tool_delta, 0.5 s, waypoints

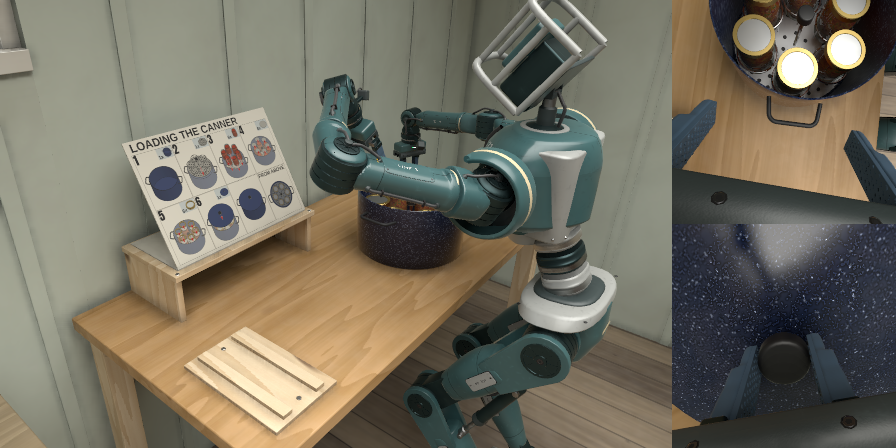R 271 707 1813, 1 100 -1, -86 1 -50, 39. L 73 451 1251, 31 89 34, 72 1 -69, 110. Base. Camera 765, 0 45 89, 100 -1 0

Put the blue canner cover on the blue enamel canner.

R561544321500500500487 L500501499500500500500 B500500500
